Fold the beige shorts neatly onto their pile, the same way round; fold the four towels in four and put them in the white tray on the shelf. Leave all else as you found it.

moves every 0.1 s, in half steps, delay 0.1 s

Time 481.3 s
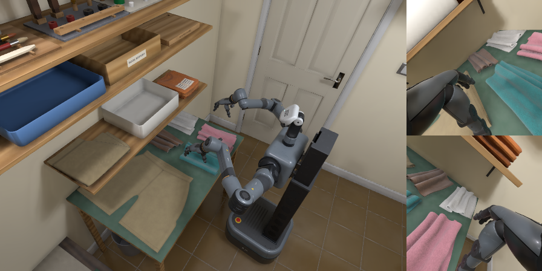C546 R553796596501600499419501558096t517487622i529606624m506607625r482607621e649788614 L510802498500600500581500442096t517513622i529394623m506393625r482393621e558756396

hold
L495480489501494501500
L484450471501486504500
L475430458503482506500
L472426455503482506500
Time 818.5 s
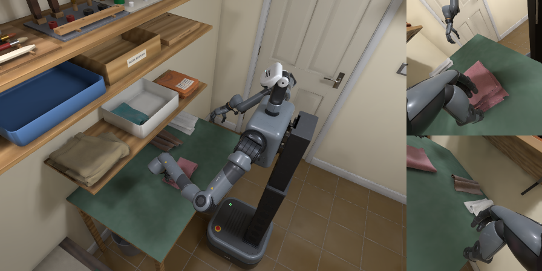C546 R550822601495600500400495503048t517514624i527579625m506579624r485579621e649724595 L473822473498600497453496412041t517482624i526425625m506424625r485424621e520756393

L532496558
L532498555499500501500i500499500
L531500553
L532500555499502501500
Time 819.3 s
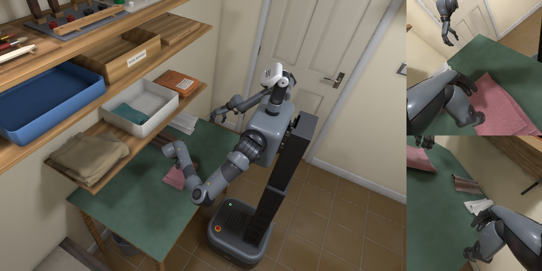C546 R550822601495600500400495503048t517514624i527579625m506579624r485579621e649724595 L486822498496600493452491413048t517486624i526421625m506421625r485421621e517762405

L532514555
L528516550499502501500
L525522545497502503500
L521536538497502503500
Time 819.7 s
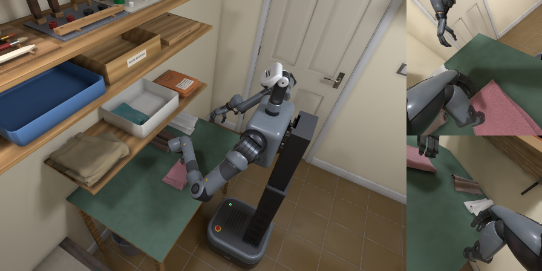C546 R550822601495600500400495503048t517514624i527579625m506579624r485579621e649724595 L492826510494599490450489414048t517486624i526421625m506421625r485421621e516766414

L517546530497500503500
L511530517
L505510506
hold
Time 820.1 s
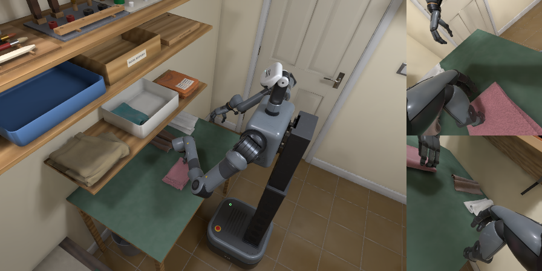C546 R550822601495600500400495503048t517514624i527579625m506579624r485579621e649724595 L496833515493599488450486415048t517486624i526421625m506421625r485421621e517769421

hold
L501514499
L503528497
L507532496499500499500
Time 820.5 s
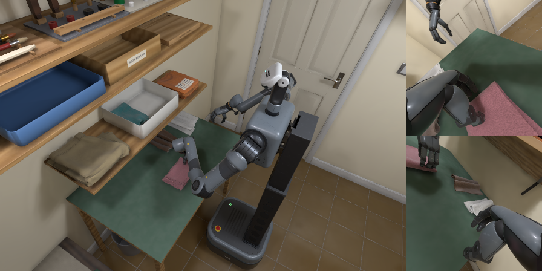C546 R550822601495600500400495503048t517514624i527579625m506579624r485579621e649724595 L496835515493599489450487415048t517486624i526421625m506421625r485421621e517769421

L507530496
L504518499
hold
hold
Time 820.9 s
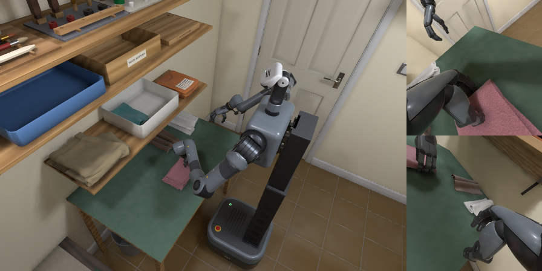C546 R550822601495600500400495503048t517514624i527579625m506579624r485579621e649724595 L497840514493599488450486415049t517486624i526421625m506421625r485421621e519770421

hold
L499502499
L499504499
L500506500
L500506500t500501500
L499506499
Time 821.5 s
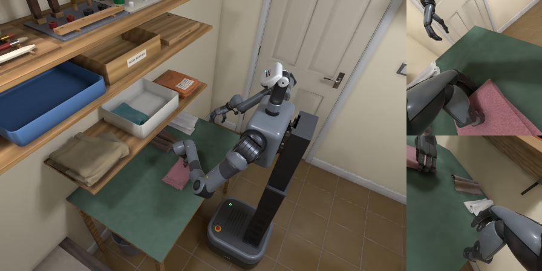C546 R550822601495600500400495503048t517514624i527579625m506579624r485579621e649724595 L497841514493599488450486415048t517486624i526421625m506421625r485421621e519770422

L499506499
hold
L500504497
hold
hold
